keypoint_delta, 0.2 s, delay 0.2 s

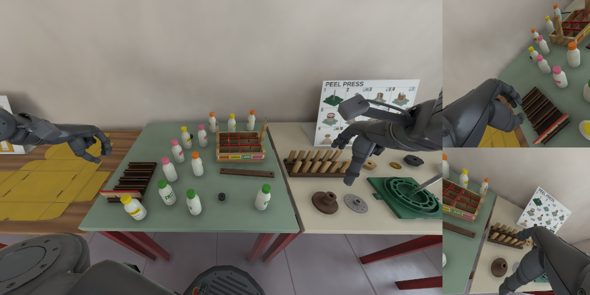R 288 272 235, 0 100 0, 35 0 94, 96, tips 15 -12 123, 24 105 124, 6 106 125, -10 40 66, -21 39 59. L -371 318 306, 0 100 1, -20 1 -98, 17, tips 15 -31 124, 24 -63 125, 6 -63 125, -10 -40 66, -22 -39 60. Base. Camera 513, -1 69 72, 100 2 0

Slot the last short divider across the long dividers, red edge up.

R500500499t500500500i499500500m500500500r500500500l501500500 L460567459507499493494500503t500500501i500499500m500500500r500500500l500500499
